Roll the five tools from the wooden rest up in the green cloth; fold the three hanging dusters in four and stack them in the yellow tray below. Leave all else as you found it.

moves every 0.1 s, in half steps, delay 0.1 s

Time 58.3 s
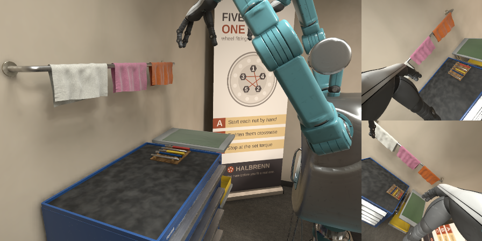C514 R588474516500600500416500555096t515488623i521606624m504606625e649479529 L514485454500600500584500445096t515512623i521394624m504394625e557491400

hold
B502498500
B506491502
B512482504
B519473506
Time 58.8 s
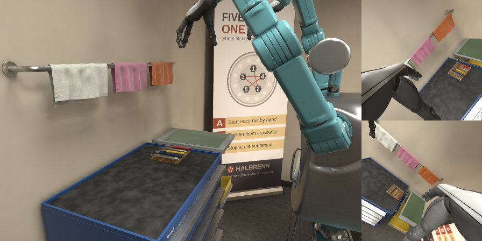C514 R587474519500600500416500554096t515488623i521606624m504606625e649479533 L514485457500600500584500446096t515512623i521394624m504394625e557491404

B524466507
B529459508
B533454509
B536450510
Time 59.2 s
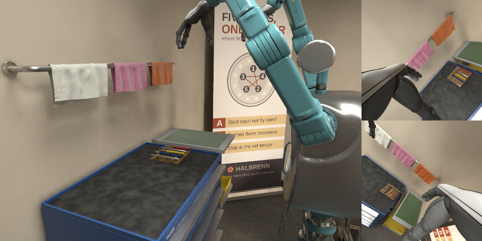C514 R585474539500600500415500552096t515488623i521606624m504606625e646479554 L513484475500600500585500448096t515512623i521394624m504394625e558491423

B537447511
B538446512
B538446511
B537448511
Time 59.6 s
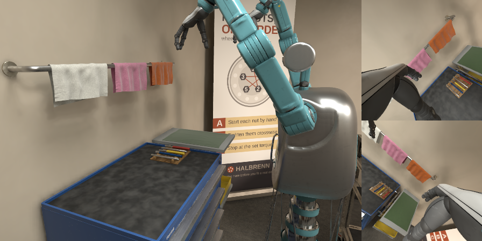C514 R581474566500600500413500549096t515488623i521606624m504606625e641479583 L511484500500600500587500451096t515512623i521394624m504394625e558491449

B535451510
B532455509
B528460508
B523467507
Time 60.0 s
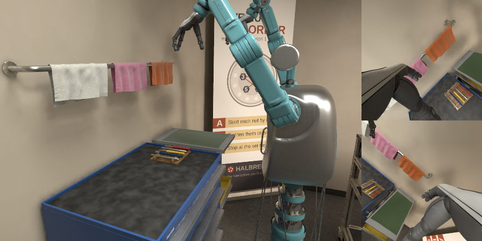C514 R576474589500600500412500547096t515488623i521606624m504606625e636479607 L509485521500600500588500453096t515512623i521394624m504394625e557491471

B518475505
B512484504
B505492502
hold
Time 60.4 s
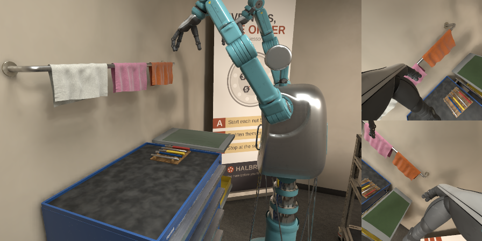C514 R574474598500600500411500546096t515488623i521606624m504606625e634479617 L507485530500600500589500454096t515512623i521394624m504394625e556491480

hold
hold
hold
hold
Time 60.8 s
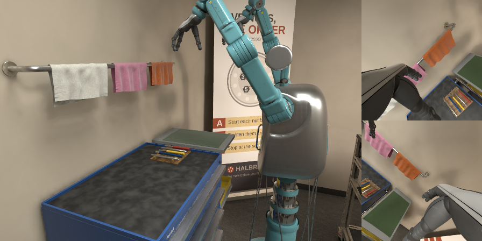C514 R574474597500600500411500546096t515488623i521606624m504606625e634479617 L508485529500600500589500454096t515512623i521394624m504394625e556491479

hold
hold
hold
hold
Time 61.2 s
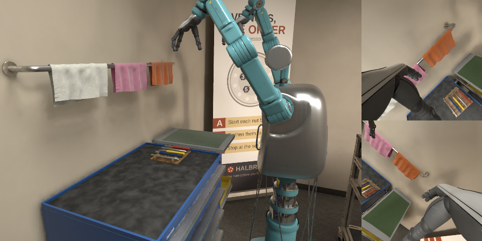C514 R575474597500600500411500546096t515488623i521606624m504606625e634479617 L508484529500600500589500454096t515512623i521394624m504394625e556491479

R500498500 L500498500
R504486498e504486498 L504486498e480502509
R505468498e505470498 L504468498e464498518
R504454498e503458492 L501454497e469484527
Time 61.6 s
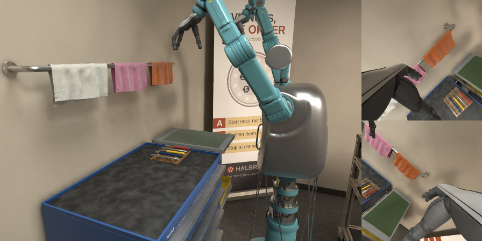C514 R575471597500600500411500546096t515488623i521606624m504606625e635476616 L508481529500600500589500454096t515512623i521394624m504394625e553490481

R500448500e498456486 L500448500e485470529
R498450501e499456487 L501450502e498460521
R496458502e501458497 L499460503e501460506
R496474502e502466510 L496474502e498472496
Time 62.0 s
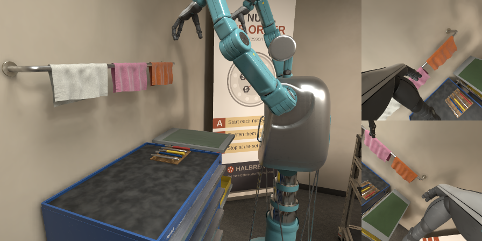C514 R575460597500600500411500546096t515488623i521606624m504606625e635467614 L508471529500600500589500454096t515512623i521394624m504394625e551483486

R496490502 L495490502
L496500502
hold
hold
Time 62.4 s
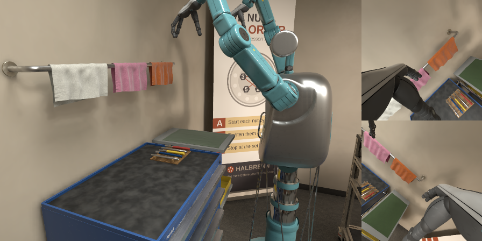C514 R574459598500600500411500546096t515488623i521606624m504606625e635465615 L507470529500600500589500454096t515512623i521394624m504394625e551481485

hold
L501506502500502500500t500497501i500503501m500504500
L499514503500506500500t500491501i500509501m500509500
L495526504500510500500t500489501i500511501m500512500e489516472
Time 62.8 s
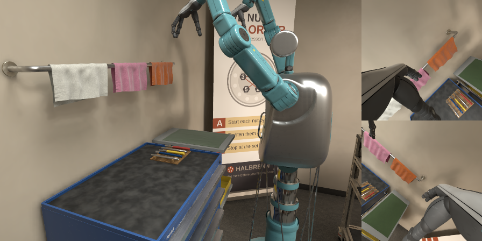C514 R575459598500600500411500546096t515488623i521606624m504606625e635465615 L508471529500600500588500452096t515509624i521398625m504398625e550482484

L494538507500514500500t500489500i500512500m500512500e490520463
L494552511500520500500t500489500i500511500m500512500e484530459
R500500500 L493564514500524500500t500488500i500511500m500512500e476542461
L492574517502528499500t500487500i500512500m500512500e471550460
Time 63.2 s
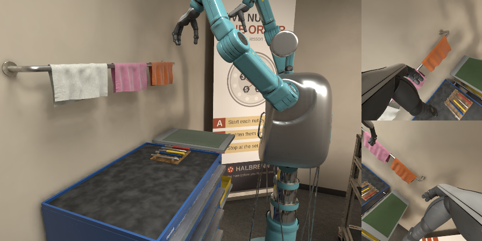C514 R575459598500600500411500546096t515488623i521606624m504606625e635465615 L506481531499600499581500441067t515495624i521413626m504413625e546488476

L490580518501532497500t500488500i500511500m500512500e472556462
L490584518499534498500t500489500i500512500m500512500
L490584518500534500500t500490500i500512500m500512500
L491586519502532499500t500491500i500511500m500511500
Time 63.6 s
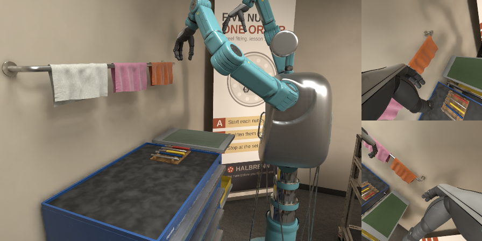C514 R575459598500600500411500546096t515488623i521606624m504606625e635465615 L505499535500600499564500423038t515481624i521428626m504428625e540500469

L491584519502532499500t500491500i500506500m500505500
L490584518500534500500t500497500i500504500m500504500
L490584518500534500500t500496500
L490586518502532499500t500498499i500503499
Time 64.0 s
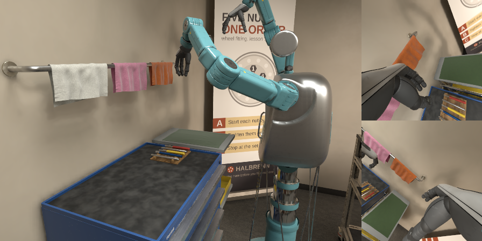C514 R575459598500600500411500546096t515488623i521606624m504606625e635465615 L503517539499600500544500410025t515474625i521435626m504434625e537512466

L490586518502532499500t500493498i500505498m500503499
L491584519500532500500t500499500i500499500m500500499
L491584519500532500500m500499500
L491584519500534500500i500497501
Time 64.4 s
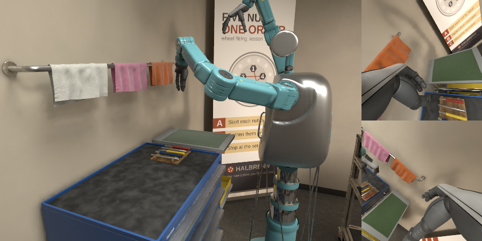C514 R575459598500600500411500546096t515488623i521606624m504606625e635465615 L501535543500600500521500402021t515471624i521436625m504435625e534522465

L490584518500532500500
L490584518500530500500
L492584517500528500500e493530510
L492582517500528500500
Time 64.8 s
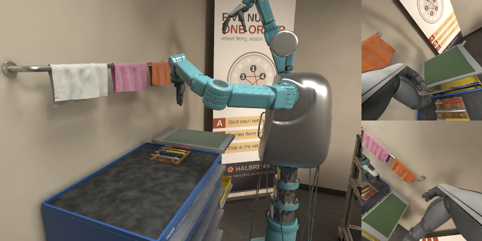C514 R575459598500600500411500546096t515488623i521606624m504606625e635465615 L499553547499600500498500400023t515472624i521435625m504434625e532530467

L491578515500524500500
L491578515500522500500
L493578514500520500500
L493576514500520500500
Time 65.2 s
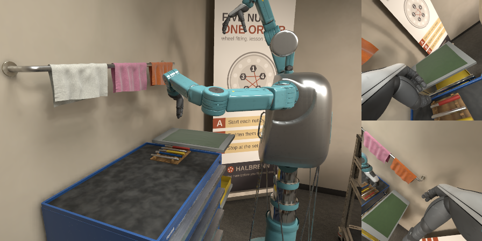C514 R574459598500600500411500546096t515488623i521606624m504606625e635465615 L497570550500600500481500402023t515472624i521435625m504434625e531537471

L492574512500518500500
L492574512500518500500
L492574512500516500500e497526523
L494570511500516500500
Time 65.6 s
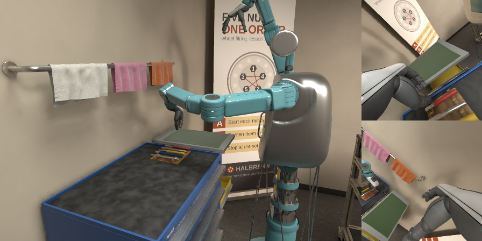C514 R575459598500600500411500546096t515488623i521606624m504606625e635465615 L496586553500600500469500405023t515472624i521435625m504434625e530544477

L494562511498514501500
L495550509498512501500
L497538508501510502500
L498528505
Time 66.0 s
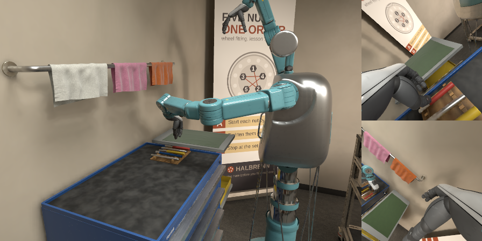C514 R575459598500600500411500546096t515488623i521606624m504606625e635465615 L495597555500600500460500408023t515472624i521435625m504434625e529548482

L497518503500504500500
L498508501
hold
hold
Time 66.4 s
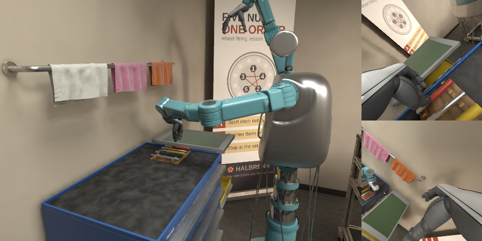C514 R575459598500600500411500546096t515488623i521606624m504606625e635465615 L494600555500600500458500409023t515472624i521435625m504434625e529550484

hold
L500504500
L500510500
L500516500
L500522500
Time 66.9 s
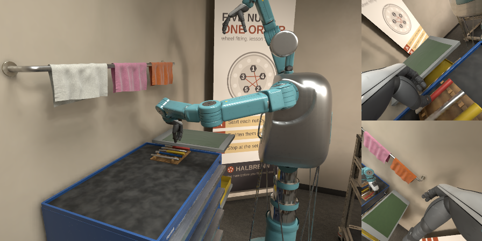C514 R575459598500600500411500546096t515488623i521606624m504606625e635465615 L494601555500600500458500409023t515472624i521435625m504434625e529550484

L500530500
L500534500
L498532501
L498526501
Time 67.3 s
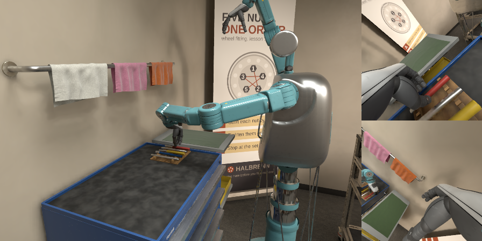C514 R575459598500600500411500546096t515488623i521606624m504606625e635465615 L494608555500600500458500409023t515472624i521435625m504434625e530553485

L501520502
L501512502
L500506500
hold
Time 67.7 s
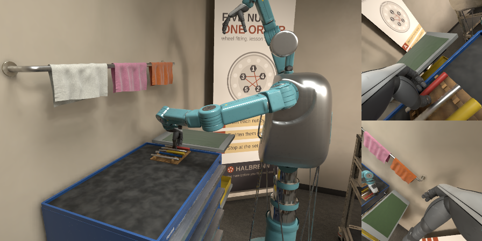C514 R575459598500600500411500546096t515488623i521606624m504606625e635465615 L494611556500600500458500409023t515472624i521435625m504434625e530555486

L499500498500498500500
hold
L500500500
Lt500497500i500503500m500503500
Lt500494500i500505500m500505500
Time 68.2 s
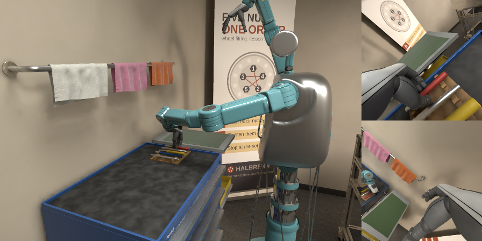C514 R575459598500600500411500546096t515488623i521606624m504606625e635465615 L494611555500600500459500409022t515472624i521435625m504434625e530555485

Li500505500m500505500
Lt500495500i500505500m500505500
Lt500495500i500505500m500505500
Lt500497499i500502499m500501499
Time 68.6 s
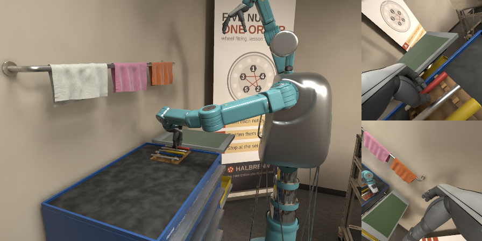C514 R575459598500600500411500546096t515488623i521606624m504606625e635465615 L494611555500600500459500409013t515467625i521440626m504440626e530555485

Lt501490497i500506498m500502499
Lt502483494i499509496m500504497
Lt502482493i499511496m500506497
Lt502482493i499512495m500507497
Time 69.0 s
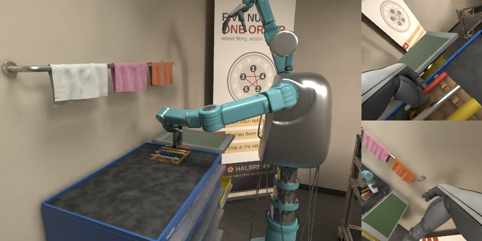C514 R575459598500600500411500546096t515488623i521606624m504606625e635465615 L494611555500600500459500409010t515465624i521441625m504440625e530555485

hold
Lt501483494
hold
hold
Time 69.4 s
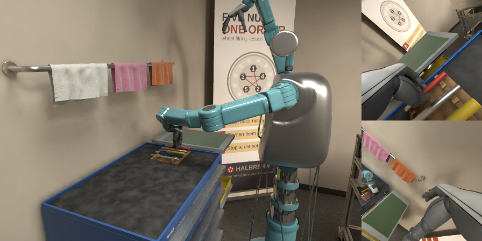C514 R575459598500600500411500546096t515488623i521606624m504606625e635465615 L494611555500600500459500409010t515465624i521441625m504441625e530555485

L500496500
L500490500
L500482500
L500474500e499482492
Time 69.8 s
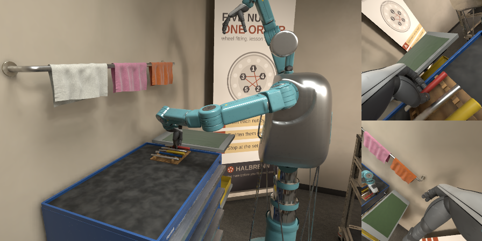C514 R575459598500600500411500546096t515488623i521606624m504606625e635465615 L494610555500600500459500409010t515465624i521441625m504441625e530554485

L503466501
L504462505500498500500
L509464509500492500500
L515468513500486500500
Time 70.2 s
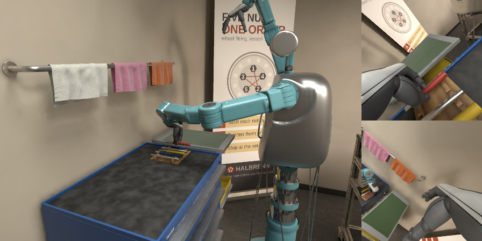C514 R575459598500600500411500546096t515488623i521606624m504606625e635465615 L495603556500600500460500408010t515465624i521441625m504441625e530550483

L522472521500482500500
L528478527500478500500
L530488532500472500500
L534496537500466500500
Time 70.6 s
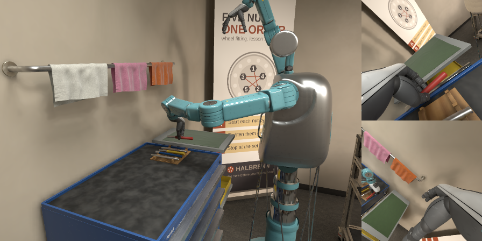C514 R575459598500600500411500546096t515488623i521606624m504606625e635465615 L500597561499600500474499403010t515465624i521441625m504441625e530549479

L540498539500464500500e500488489
L542500540502464499500e498486496
L540500541502464499500
L541500543502462499500
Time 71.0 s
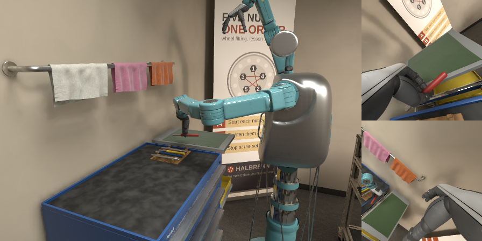C514 R575459598500600500411500546096t515488623i521606624m504606625e635465615 L508597569500600500500500400010t515465624i521441625m504441625e530546478

L543500542500462500500
L541498543500462500500
L540498541502462499500
L540500541502464499500
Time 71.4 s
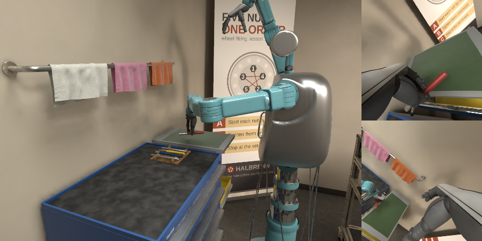C514 R575459598500600500411500546096t515488623i521606624m504606625e635465615 L517597578499600500527500404010t515465624i521441625m504441625e529546484

L540502541500464500500
L540500541500462500500e497502556
L541500543500462500500
L541498543502462499500
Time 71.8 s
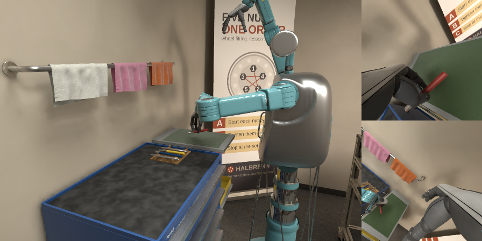C514 R575459598500600500411500546096t515488623i521606624m504606625e635465615 L525597587500600500552500414010t515465624i521441625m504441625e528547495

L540500541502462499500
L540500541500464500500
L540500541500464500500
L540500541500464500500
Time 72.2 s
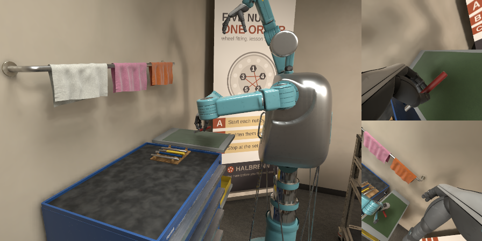C514 R575459598500600500411500546096t515488623i521606624m504606625e635465615 L534597596500600500573500431010t515465624i521441625m504441625e531549510

L537504538500466500500
L533508533500470500500e523502566
L527516525500476500500
L520522520500482500500
